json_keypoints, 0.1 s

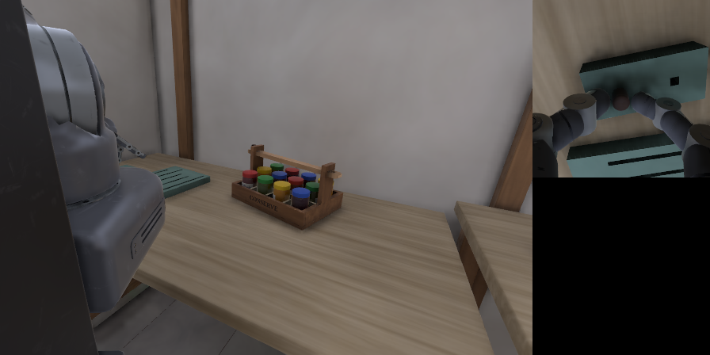R 733 287 61, 6 -6 -100, 70 -71 9, 20, tips 0 -23 176, 30 125 157, 0 20 178, -30 122 160. Base. Camera -227 -222 364, 94 -8 -33, -7 -100 5
{"arm": {"points": [726.1, 295.2, 180.7, 719.7, 301.4, 59.4, 747.3, 273.4, 62.9], "thumb": [0.0, -22.8, 175.7], "index": [30.3, 124.8, 156.8], "middle": [0.0, 20.1, 177.9], "ring": [-30.3, 121.8, 159.6]}, "base": [0.0, 0.0, 0.000]}

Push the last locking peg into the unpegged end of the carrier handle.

{"arm": {"points": [726.1, 295.2, 180.6, 726.5, 294.5, 60.2, 740.5, 280.3, 62.0], "thumb": [0.0, -17.7, 175.8], "index": [30.3, 125.1, 156.3], "middle": [0.0, 15.0, 177.9], "ring": [-30.3, 124.9, 157.3]}}
